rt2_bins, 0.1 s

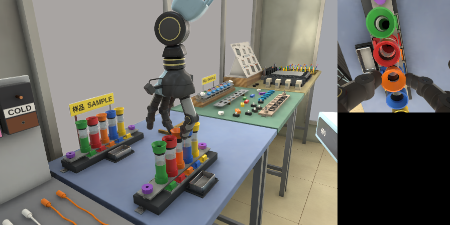R 579 16 163, -1 -1 -100, 81 -58 0, 32, tips 0 -30 175, 30 94 176, 0 26 177, -30 94 176. Base. Camera 428 648 426, 25 -92 -31, -97 -25 -4

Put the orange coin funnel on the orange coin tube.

0 128 128 127 128 128 128 227 128 128 128 128 128 128 128 128 128 128 128 128 128 128 128
